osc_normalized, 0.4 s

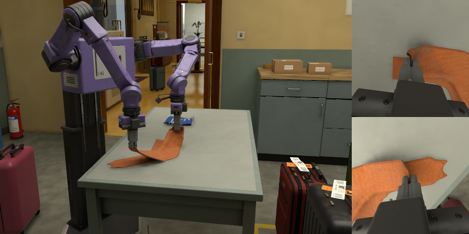R 455 -184 229, 0 0 -100, -42 -91 0, 4. L 444 116 229, 0 0 -100, 52 -86 0, 4. Base. Camera 1386 -1075 682, -60 76 -26, 78 62 0

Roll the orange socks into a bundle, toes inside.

[-0.163, -0.136, -0.131, 0.003, -0.008, 0.046, 0.87, -0.225, -0.130, -0.130, 0.003, -0.005, 0.058, 0.87, 0.000, 0.000, 0.000]
